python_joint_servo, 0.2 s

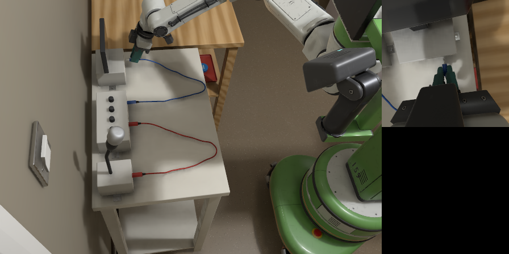R joints 72 94 -121 83 96 -40 6, 853 -395 50, 34 3 -94, 7 -100 0, 10. Torso joints 396. Base. Camera 792 548 1024, -10 -54 -84, -99 8 7
arm.servo_j([1.249, 1.636, -2.119, 1.455, 1.677, -0.691, 0.107])
arm.gripper.move(0.010)
torso.move(0.396)
base.move(0.000, 0.000, 0.000)

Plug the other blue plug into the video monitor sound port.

arm.servo_j([1.230, 1.626, -2.108, 1.424, 1.685, -0.704, 0.096])
arm.gripper.move(0.000)
